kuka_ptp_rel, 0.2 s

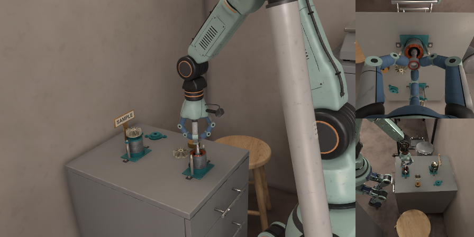R joints -5 5 121 -2 41 -65, 390 36 113, -1 0 -100, 32 95 0, 22, tips 0 -22 132, 16 9 132, -15 9 131. Torso joints 21. Base. Camera -290 747 624, 67 -63 -40, -70 -71 -6

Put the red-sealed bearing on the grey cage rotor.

PTP_REL {A1 0.01, A2 1.16, A3 -0.15, A4 0.03, A5 -0.30, A6 -0.02}
GRIP(7.8)
